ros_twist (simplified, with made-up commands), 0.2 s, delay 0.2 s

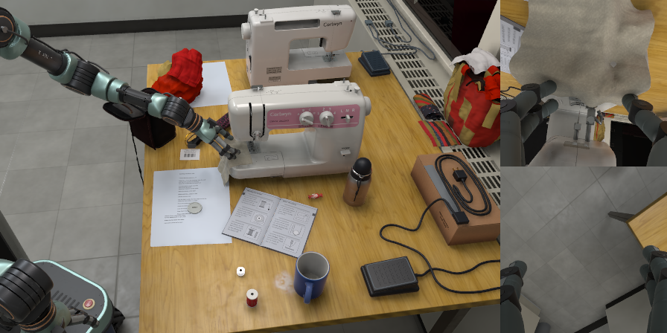R 655 -239 1124, 0 0 -100, 0 100 0, 126, tips 0 -75 146, 12 74 147, -12 74 147. L 569 575 943, 62 40 -68, -61 79 -10, 74, tips 0 53 146, 12 -39 148, -12 -37 147. Camera 1112 -395 1984, -31 63 -72, 89 46 2

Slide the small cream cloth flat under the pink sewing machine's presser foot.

right_twist: {linear: {x: 0.000, y: 0.000, z: 0.000}, angular: {x: 0.00, y: 0.00, z: 0.00}}
right_gripper: {position: 0.126}
right_thumb: {thumb_x: 0.000, thumb_y: 0.000, thumb_z: 0.000}
right_index: {index_x: 0.000, index_y: 0.000, index_z: 0.000}
right_middle: {middle_x: 0.000, middle_y: 0.000, middle_z: 0.000}
left_twist: {linear: {x: 0.005, y: -0.002, z: -0.004}, angular: {x: 0.20, y: -0.25, z: 0.01}}
left_gripper: {position: 0.077}
left_thumb: {thumb_x: 0.000, thumb_y: 0.019, thumb_z: 0.000}
left_index: {index_x: 0.000, index_y: 0.000, index_z: 0.000}
left_middle: {middle_x: 0.000, middle_y: 0.000, middle_z: 0.000}
